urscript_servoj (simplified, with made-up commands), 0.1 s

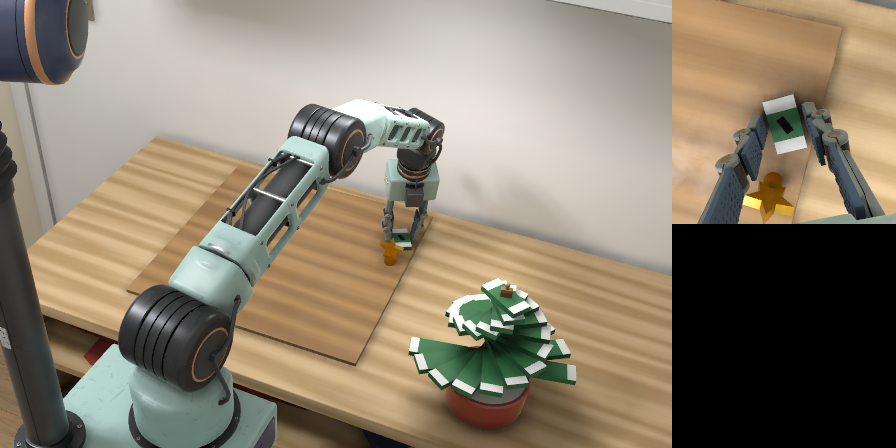R joints 8 67 -1 53 10 52 -43, 738 -73 37, 18 10 -98, 48 -88 0, 43. Torso joints 410. Base. Camera -583 -447 1105, 73 29 -61, 39 -92 4
servoj([0.1440, 1.1692, -0.0176, 0.9175, 0.1818, 0.8995, -0.7523])
rq_move(176)
set_torso([0.410])
set_base([0.000, 0.000, 0.0000])

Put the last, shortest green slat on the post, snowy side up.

servoj([0.1446, 1.1741, -0.0166, 0.9189, 0.1819, 0.8923, -0.7538])
set_base([0.000, 0.000, -0.0001])
